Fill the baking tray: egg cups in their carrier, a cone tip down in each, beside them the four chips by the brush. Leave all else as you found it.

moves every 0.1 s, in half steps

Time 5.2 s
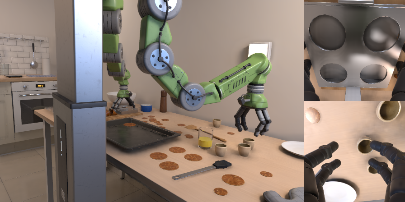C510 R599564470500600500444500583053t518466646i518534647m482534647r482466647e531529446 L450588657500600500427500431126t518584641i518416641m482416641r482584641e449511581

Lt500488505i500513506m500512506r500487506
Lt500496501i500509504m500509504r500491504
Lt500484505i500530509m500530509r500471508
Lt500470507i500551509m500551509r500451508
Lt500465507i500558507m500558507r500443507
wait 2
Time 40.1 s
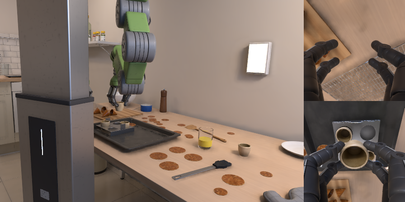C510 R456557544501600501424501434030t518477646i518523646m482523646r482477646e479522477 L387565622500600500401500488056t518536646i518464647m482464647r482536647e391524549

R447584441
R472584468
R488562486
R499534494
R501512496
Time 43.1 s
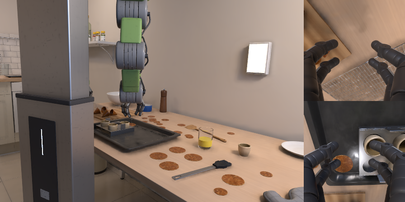C510 R479571559499600499425499434052t518466646i518534646m482534646r482466646e480532484 L387565623500600500401500488056t518536646i518464647m482464647r482536647e391524549

R629492546
R633496534
R637498520
R638498508
R639498494
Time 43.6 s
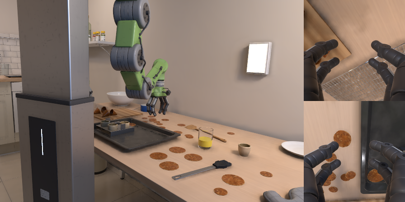C510 R513571566499600499425499434052t518466646i518534646m482535646r482466646e487529495 L387565623500600500401500488056t518536646i518464647m482464647r482536647e391524549

R637500482
R634500470
R633498459
R630498446
R625500437
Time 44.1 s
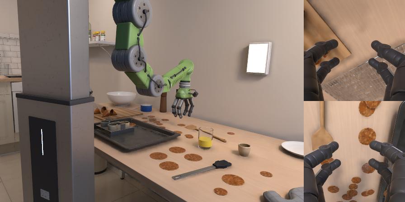C510 R547571556499600500425499434052t518466646i518534646m482535646r482466646e498526499 L387565623500600500401500488056t518536646i518464647m482464647r482536647e391524549

R617500427
R612500417
R604500408
R595500399
R586500392
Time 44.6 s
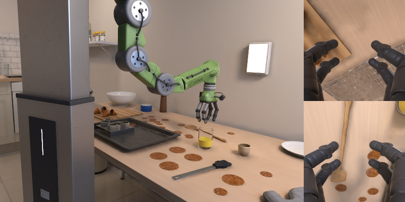C510 R574571534499600500425499434052t518466646i518534646m482535646r482466646e509523495 L387565623500600500401500488056t518536646i518464647m482464647r482536647e391524549

R577500385
R569500379500500497500
R561498375
R554498375
R548498373
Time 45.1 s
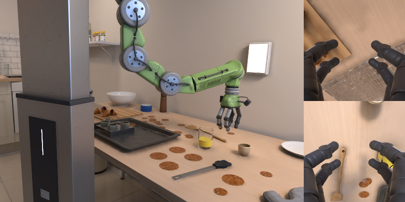C510 R590571503500600501425500434052t518466646i518534646m482535646r482466646e516522485 L387564622500600500401500488056t518536646i518464647m482464647r482536647e391524549

R541500375
R535498380
R525498406
R516498434
R507498468
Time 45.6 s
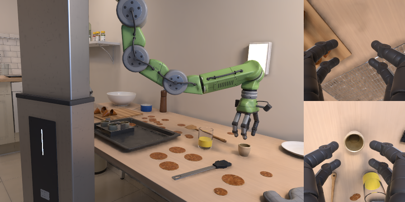C510 R598571479500600500425500434052t518466646i518534646m482535646r482466646e522519477 L387564622500600500401500488056t518536646i518464647m482464647r482536647e391524549

hold
hold
hold
R498498499
hold
R500514500
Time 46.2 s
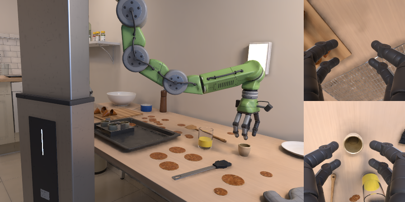C510 R598571478500600500425500434052t518466646i518534646m482535646r482466646e522519476 L387564622500600500401500488056t518536646i518464647m482464647r482536647e391524549

R500542503
R499560504
R500560503501502498500
R500544500t500505500i500495500m500495500r500505500
R498522499t500511500i500489500m500489500r500511500
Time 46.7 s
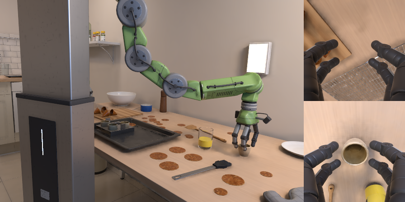C510 R599583479500600500425500434051t518467646i518533646m482534646r482466646e522523477 L387564623500600500401500488056t518536646i518464647m482464647r482536647e391524549

R497506498t500511500i500489500m500489500r500512500
Rt500510500i500490500m500489500r500511500
Rt500503499i500495499m500495499r500505499
Rt500503499i500494499m500495499r500505499
hold
hold
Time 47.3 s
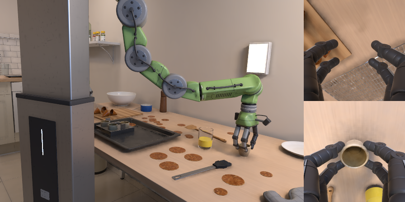C510 R598584479500600500425500434030t519477646i518523646m482523646r482477646e521523477 L387564622500600500401500488056t518536646i518464647m482464647r482536647e391524549

R497498500
Rt500504499
Ri500495498r500505498
hold
hold
R496468502m500495499
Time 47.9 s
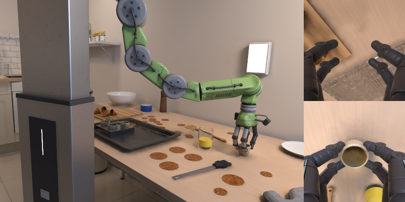C510 R598584479500600500425500434029t519477646i518523646m482523646r482477646e521523477 L387564622500600500401500488056t518536646i518464647m482464647r482536647e391524549

R490442513
R472438549
R449452589
R435464614
R428470619
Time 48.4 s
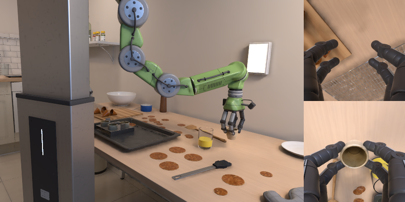C510 R588572498501600500425501434029t519477646i518523646m482523646r482477646e514523481 L387564622500600500401500488056t518536646i518464647m482464647r482536647e391524549

R423476620500500503500
R418480616
R411486608
R405490603
R395492596
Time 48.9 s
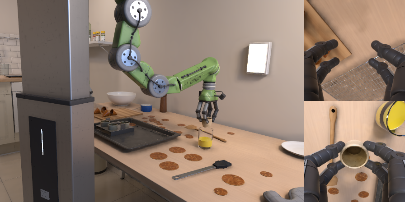C510 R566568526501600500425501434029t519477646i518523646m482523646r482477646e502525488 L387564623500600500401500488056t518536646i518464647m482464647r482536647e391524549

R387496590
R379498578
R375500567
R370500556
R365500550
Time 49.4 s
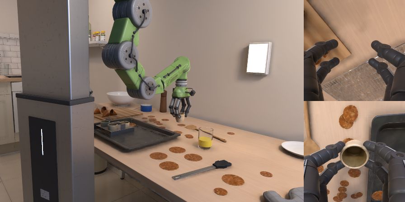C510 R534567545501600500425501434029t519477646i518523646m482523646r482477646e490527487 L387565623500600500401500488056t518536646i518464647m482464647r482536647e391524549

R363500546
R361500542e471502485
R362500538e476500489
R362500535e482496494
R363500533e486498502
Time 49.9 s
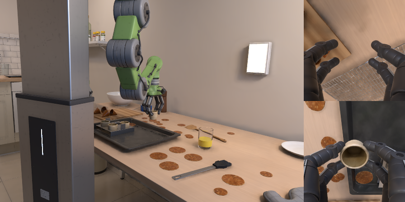C510 R499567555502600500425501434029t519477646i518523646m482523646r482477646e482528483 L387565623500600500401500488056t518536646i518464647m482464647r482536647e391524549

R362498532
R362500532
R362500532
R365508527
R372516522
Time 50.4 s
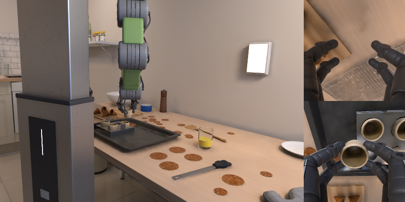C510 R465569563502600500425501434029t519477646i518523646m482523646r482477646e478529490 L387565623500600500401500488056t518536646i518464647m482464647r482536647e391524549

R399520513
R434520504500500503500
R468514498
R490504497
hold
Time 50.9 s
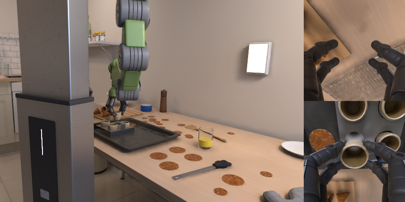C510 R452572565501600500425501434029t519477646i518523646m482523646r482477646e474531494 L387565623500600500401500488056t518536646i518464647m482464647r482536647e391524549

hold
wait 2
R501500498
R502500497
hold
hold
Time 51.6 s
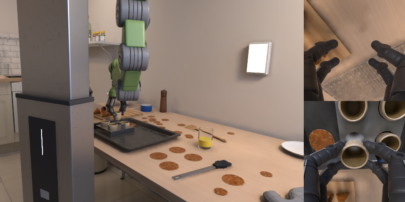C510 R453573565500600500425500434029t519477646i518523646m482523646r482477646e474531493 L387565623500600500401500488056t518536646i518464647m482464647r482536647e391523549

hold
R501516498
R501530498499498502500
R501536496
R501530498
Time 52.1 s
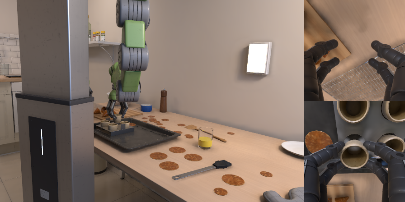C510 R453578565500600499425499434029t519477646i518523646m482523646r482477646e475533493 L387565623500600500401500488056t518536646i518464647m482464647r482536647e391523549

R501528498
R501522498t500503499i500496499m500496498r500503499
R501516496t500501500i500499500m500499500r500501500
R500508497t500499500i500501500m500501500r500499500
Ri500501500m500502500r500499500
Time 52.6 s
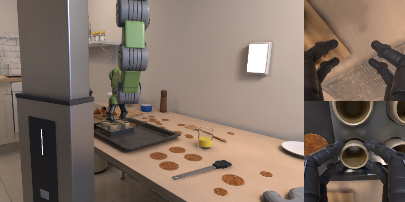C510 R453583564500600499425499434031t519477646i518524646m482524646r482476646e475534492 L387565623500600500401500488056t518536646i518464647m482464647r482536647e391523549

Rt500498500i500502500m500502500r500498500
Rt500497500i500503500m500503500r500497500
Rt500494500i500505500m500505500r500495500
Ri500505500
Rr500496500
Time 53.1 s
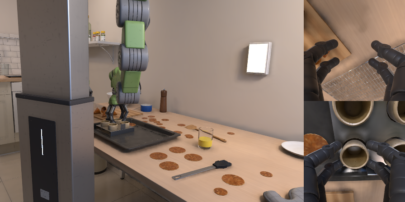C510 R453583565500600500425500434042t519471646i518529646m482529646r482471646e475534492 L387565623500600500401500488056t518536646i518464647m482464647r482536647e391523549

R501496498 L504498498
R502474497t500499500 L521500496494508501500
R511452496t500502500i500498500m500498500r500502500 L544504496488520503500
R547450491i500497500 L570508494478534506500
R591462484500500500500t500505499i500492499m500493499r500507499 L593510494471544508500
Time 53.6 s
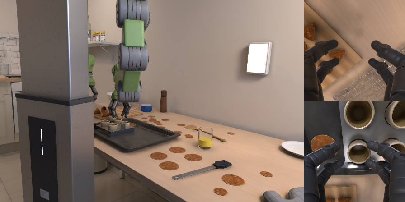C510 R459575564500600500425500434040t519472646i518528646m482528646r482471646e476532492 L397566622497599489400497505056t518536646i518464647m482464647r482536647e393521552

R619474481t500503500i500497500m500497500r500503500 L606510494467548507500
R627480479i500496500m500496500r500503500 L610512492467550507500
R629486481t500500501i500501501m500501501r500500501 L606512491468550506500
R627486479 L595512492471544505500
R628486478 L570506494479534504500
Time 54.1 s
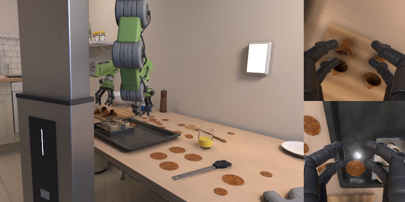C510 R491570559499600500425499434035t519474647i518525647m482526646r482474646e481530486 L423569620480592465411498546056t518536646i518464647m482464647r482536647e408510568

R628486478 L546504493486522502500
R628486478 L522500494493512499500
R628486478 L508498496
R627486479
R627486479
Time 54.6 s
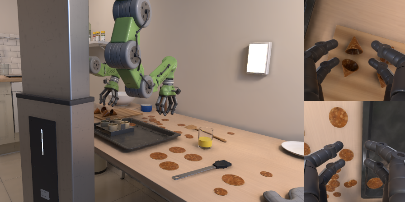C510 R524567554499600500425499434036t519474647i518525647m482526647r482474647e487526489 L427570619477590463415500553056t518536646i518464647m482464647r482536647e413507571

R624486480
R616486481
R591490484
R561492489
R531494493
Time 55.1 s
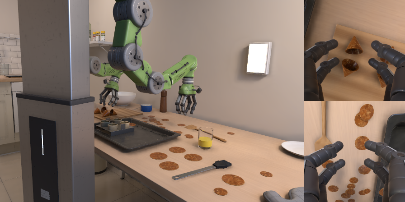C510 R547565551499600500425499434036t519474647i518525647m482526647r482474647e498522495 L428570619477590463415500553056t518536646i518464647m482464647r482536647e413508571

hold
R500498497501500498500
R498500499
hold
L498504496
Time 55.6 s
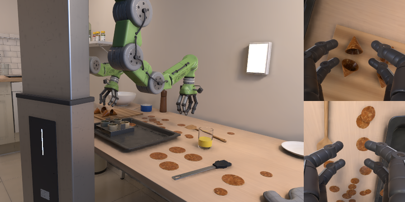C510 R548564551499600500425500434036t519474647i518525647m482526647r482474647e498522495 L427570619477590463415500553056t518536646i518464647m482464647r482536647e413508571

L495528491
R498498499 L488554483502500501500e496530489
L487560480e495528486
L489552481t500497500i500503500m500503500r500497500e494520488
L493532489t500492500i500509500m500509500r500491500e498514493
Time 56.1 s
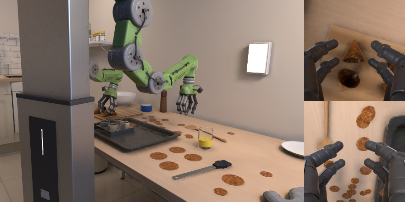C510 R548564551500600500425500434036t519474647i518525647m482526647r482474647e498522495 L425582616476590463415500553053t518535646i518465647m482465647r482535647e411513568

L496514495t500498500i500502500m500502500r500498500e500506497
L500502497t500498500i500503499m500503499r500497499e500502500
Lt500498500i500503499m500503499r500497499e502500501
hold
L498498499m500503500
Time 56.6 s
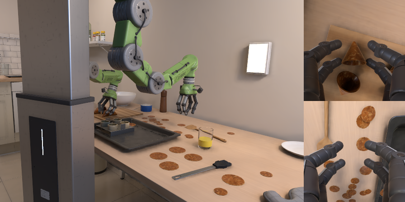C510 R548564551499600500425500434036t519474647i518525647m482526647r482474647e498523496 L425583615477590463415500553042t518529647i518471646m482470646r482530646e411514568

hold
hold
hold
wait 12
L500472497
L501446488502502497500
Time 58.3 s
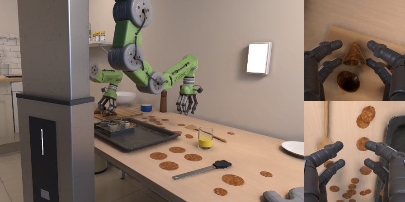C510 R548564551499600500425500434036t519474647i518525647m482526647r482474647e498523496 L425582615476590463415500553041t518529647i518472646m482470646r482530646e411513567

L508436463510504490500
L513442434517506485500
Re502502501 L518448418523506480500e464492386
L522460406526508477500e455504375
L523470402527508475500
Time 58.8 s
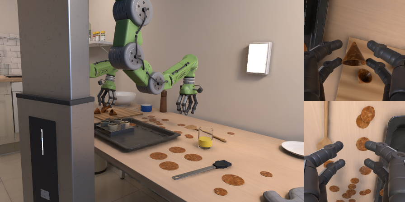C510 R548564551499600500425500434036t519474647i518525647m482526647r482474647e498523496 L429568601489598481418502558041t518529647i518472646m482470646r482530646e403512543

L524482397528508474500
L526486398528508474500
L525492396528508474500e423530377
L525496386532510469500
Re497492498 L527500377534512466500
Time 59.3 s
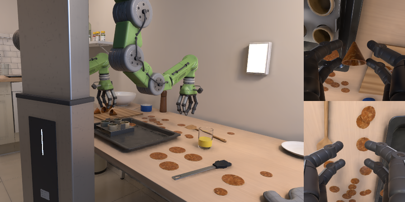C510 R548565551499600500425499434036t519474647i518525647m482526647r482474647e498524496 L437565575511599509423503564041t518529647i518472646m482470646r482530646e383520510

L525498383533510470500
L521500398529510472500
L520502409528510474500
L518506418524508476500
L518510425522508479500
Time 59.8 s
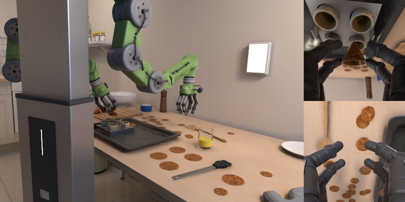C510 R548564551499600500425500434036t519474647i518525647m482526647r482474647e498522496 L444565550535588533430501571041t518529647i518472646m482470646r482530646e348515509

L517514432519506482500
L515516438518506483500
L514520445515506484500
L512518459510504487500
L506510476505502494500
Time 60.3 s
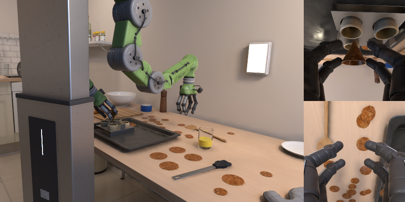C510 R548564551500600500425500434036t519474647i518525647m482526647r482474647e498522496 L448569536548576543433501574041t518529647i518472646m482470646r482530646e348516542

hold
Le497532498
hold
hold
hold
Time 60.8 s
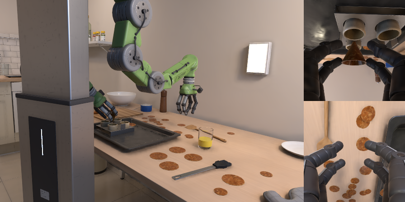C510 R548564551500600500425500434036t519474647i518525647m482526647r482474647e498522496 L448569535549576543433500575041t518529647i518472646m482470646r482530646e349516544

hold
hold
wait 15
L498518499
Re500498500 L498536499500502500500e498518499
L498544499
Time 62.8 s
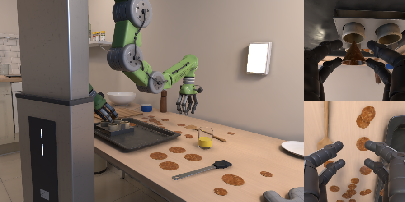C510 R548564551500600500425500434036t519474647i518525647m482526647r482474647e498522496 L448573535549576543434500575041t518529647i518472646m482470646r482530646e349517543

L498540499
L498534499
L500528497
L500518497t500501500i500499500m500501500r500499500
L500510497t500504500i500496500m500498500r500502500
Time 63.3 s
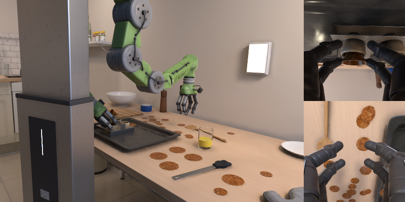C510 R548564551499600500425500434036t519474647i518525647m482526647r482474647e498522496 L448581535549576543434500575041t518529647i518472646m482470647r482530646e350520543

Lt500505500i500494500m500496500r500504500
Lt500505500
L498500499t500504500i500496500
Li500497500
Li500497501
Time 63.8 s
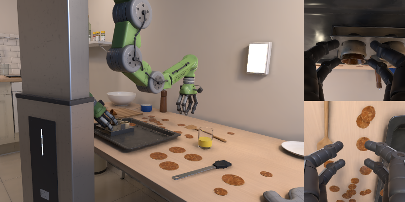C510 R548564551500600500425500434036t519474647i518525647m482526647r482474647e498522496 L448582535549576543434501575052t518534646i518466646m482466646r482534646e350520543

hold
hold
hold
L500474500t500499500e494500498
L498450506499500502500t500501500i500496500m500498500r500502500
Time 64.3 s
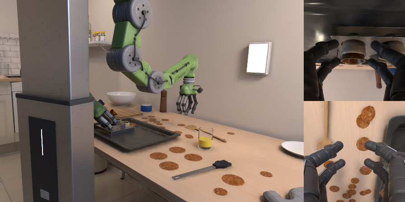C510 R548564551500600500425500434036t519474647i518525647m482526647r482474647e498522496 L448580535549576542434501575054t518535646i518465647m482466646r482534646e349520543

L491446528495500509500i500498500
L481458551489502517500i500499500
L477464563487502517500i500501500
L477470566487502517500
L480476568488502519500
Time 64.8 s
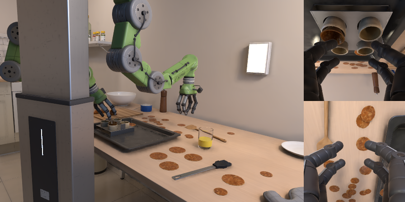C510 R547564551500600500425500434036t519474647i518525647m482526647r482474647e498522496 L443570547540585534435500576056t518536646i518463647m482464646r482535646e343516512

L481482571487504520500
L476486583484504523500
L469488602480504530500
L463488620476504534500
L459488628473504538500
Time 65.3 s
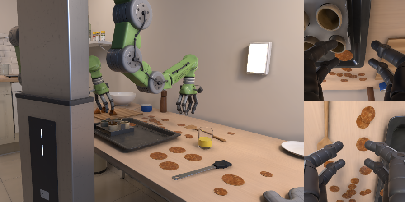C510 R548564551500600500425500434036t519474647i518525647m482526647r482474647e498522496 L436566570520596518438498579056t518536646i518464647m482464646r482535646e376523501

L456492628473504538500
L456494628473504538500
L458496627475504539500
L460496623476504537500
L460498621479504537500
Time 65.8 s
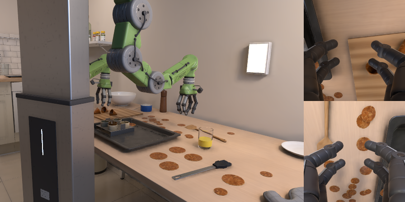C510 R548564551500600500425500434036t519474647i518525647m482526647r482474647e498522496 L424565603490599493443500582056t518536646i518464647m482464646r482535646e400518538

L462500617479504537500
L465504614480504535500
L469508602481504531500
L471514589484504528500e539454619
L478518571490504523500
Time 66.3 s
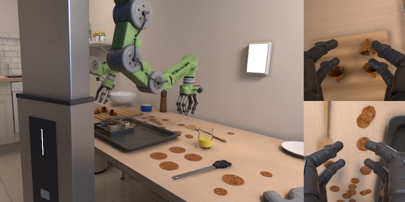C510 R548564551500600500425500434036t519474647i518525647m482526647r482474647e498522495 L414567630463589474445502584056t518536646i518464647m482464646r482536646e411506574

L484520551494504518500
L492514527e517478541
L499506507502502504500e509486515
Le504498501
hold
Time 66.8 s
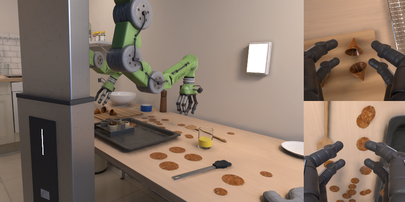C510 R548564551500600500425500434036t519474647i518525647m482526647r482474647e498522495 L412570637455585471447501585056t518536646i518464647m482464646r482536646e414500584

hold
hold
hold
L501498498
hold
hold
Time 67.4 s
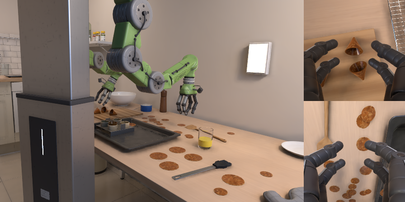C510 R548564551500600500425500434036t519474647i518525647m482526647r482474647e498522495 L412570638455585472447500585056t518536646i518464647m482464646r482536646e415501584

hold
L487526490
L478552483500498500500
L475560480
L480548487t500497500i500503500m500503500r500498500
